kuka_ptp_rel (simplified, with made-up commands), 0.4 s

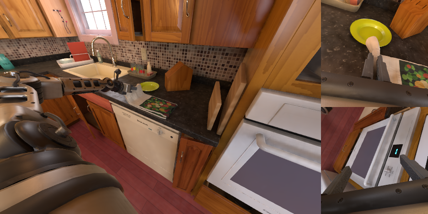R joints 154 87 -115 66 -55 114 -147, 342 -515 1230, 34 62 -71, 42 57 70, 110. L joints 21 91 -42 80 -54 9 -31, 513 615 990, 88 10 -46, 13 -99 4, 7. Torso joints 431. Head 39 36. Camera 108 55 1320, 63 51 -59, 63 -78 0

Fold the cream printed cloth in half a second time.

L: PTP_REL {A1 -7.15, A2 7.35, A3 10.53, A4 11.74, A5 -42.12, A6 2.38, A7 45.21}
L: GRIP(6.6)
